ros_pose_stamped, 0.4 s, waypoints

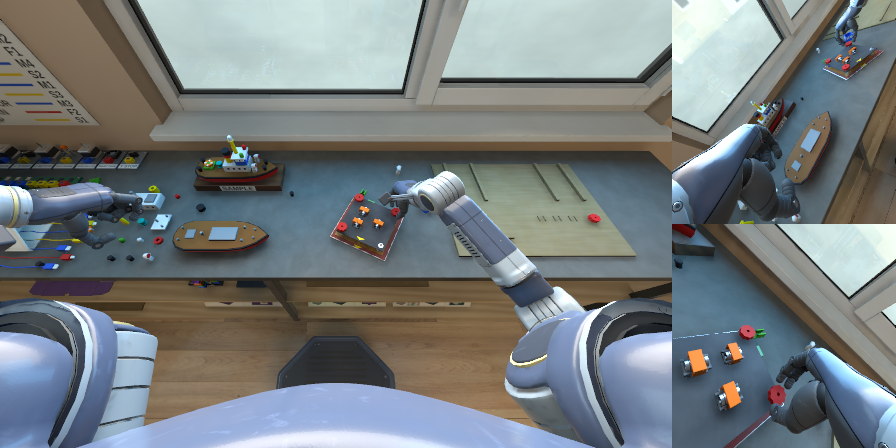R 520 -185 59, 0 -1 -100, 99 11 0, 29, tips 15 25 124, 24 69 125, 6 68 125, -10 43 56, -22 42 51. L 344 420 232, 0 -1 -100, -88 48 0, 21, tips 17 -22 107, 17 -72 108, 6 -43 74, -10 -40 66, -21 -39 60. Base. Head 0 57. Camera 102 1 632, 54 0 -84, 0 -100 0
right_pose: {position: {x: 0.5200, y: -0.1848, z: 0.0594}, orientation: {x: 0.667, y: 0.745, z: -0.003, w: 0.001}}
right_gripper: {position: 0.0289}
right_thumb: {thumb_x: 0.0151, thumb_y: 0.0248, thumb_z: 0.1244}
right_index: {index_x: 0.0241, index_y: 0.0692, index_z: 0.1252}
right_middle: {middle_x: 0.0058, middle_y: 0.0684, middle_z: 0.1250}
right_ring: {ring_x: -0.0102, ring_y: 0.0427, ring_z: 0.0559}
right_little: {little_x: -0.0219, little_y: 0.0417, little_z: 0.0509}
left_pose: {position: {x: 0.3442, y: 0.4204, z: 0.2321}, orientation: {x: 0.508, y: -0.861, z: 0.003, w: 0.002}}
left_gripper: {position: 0.0205}
left_thumb: {thumb_x: 0.0170, thumb_y: -0.0222, thumb_z: 0.1066}
left_index: {index_x: 0.0167, index_y: -0.0720, index_z: 0.1075}
left_middle: {middle_x: 0.0061, middle_y: -0.0434, middle_z: 0.0742}
left_ring: {ring_x: -0.0097, ring_y: -0.0402, ring_z: 0.0663}
left_little: {little_x: -0.0214, little_y: -0.0391, little_z: 0.0597}
base: {forward: 0.0000, left: 0.0000, turn_left: 0.000}
head: {pan: 0.000, tilt: 1.000}

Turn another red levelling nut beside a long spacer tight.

right_pose: {position: {x: 0.5204, y: -0.1858, z: 0.0614}, orientation: {x: 0.389, y: 0.921, z: -0.002, w: 0.000}}
right_gripper: {position: 0.0375}
right_thumb: {thumb_x: 0.0151, thumb_y: 0.0208, thumb_z: 0.1244}
right_index: {index_x: 0.0240, index_y: 0.0729, index_z: 0.1251}
right_middle: {middle_x: 0.0058, middle_y: 0.0732, middle_z: 0.1248}
right_ring: {ring_x: -0.0101, ring_y: 0.0417, ring_z: 0.0630}
right_little: {little_x: -0.0221, little_y: 0.0398, little_z: 0.0567}
left_pose: {position: {x: 0.3442, y: 0.4203, z: 0.2322}, orientation: {x: 0.508, y: -0.861, z: 0.002, w: 0.002}}
left_gripper: {position: 0.0206}
left_thumb: {thumb_x: 0.0173, thumb_y: -0.0225, thumb_z: 0.1067}
left_index: {index_x: 0.0167, index_y: -0.0721, index_z: 0.1076}
left_middle: {middle_x: 0.0061, middle_y: -0.0432, middle_z: 0.0747}
left_ring: {ring_x: -0.0098, ring_y: -0.0405, ring_z: 0.0667}
left_little: {little_x: -0.0211, little_y: -0.0384, little_z: 0.0589}
